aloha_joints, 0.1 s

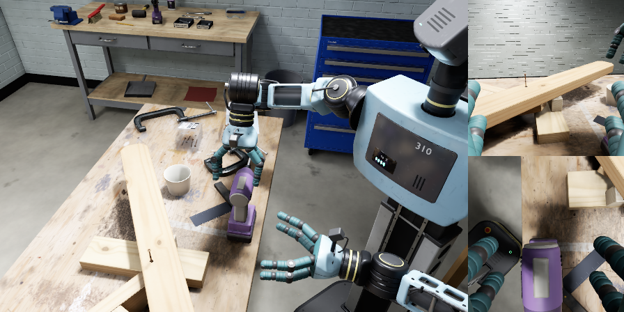R joints 45 64 -21 127 88 -102 96, 418 -239 1144, 24 24 -94, 70 -71 0, 84, tips 19 -50 131, 19 50 131, -19 50 131, -19 -49 131. L joints 74 52 -101 129 136 30 24, 463 -26 1131, 61 -79 0, -79 -61 0, 112, tips 19 66 131, 19 -66 131, -19 -66 131, -19 66 131. Torso joints 776. Camera 788 322 1734, -43 -66 -62, -84 54 0
[1.284, 0.912, -1.764, 2.255, 2.371, 0.529, 0.415, 1.00, 0.019, 0.066, 0.131, 0.019, -0.066, 0.131, -0.019, -0.066, 0.131, -0.019, 0.066, 0.131, 0.788, 1.112, -0.374, 2.216, 1.535, -1.782, 1.684, 0.75, 0.019, -0.050, 0.131, 0.019, 0.050, 0.131, -0.019, 0.050, 0.131, -0.019, -0.049, 0.131, 0.776]

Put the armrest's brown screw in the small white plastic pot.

[1.283, 0.911, -1.763, 2.252, 2.370, 0.526, 0.418, 1.00, 0.019, 0.066, 0.131, 0.019, -0.067, 0.130, -0.019, -0.066, 0.131, -0.019, 0.066, 0.131, 0.815, 1.082, -0.398, 2.187, 1.502, -1.786, 1.698, 0.70, 0.019, -0.045, 0.131, 0.019, 0.044, 0.131, -0.019, 0.045, 0.131, -0.019, -0.044, 0.131, 0.776]
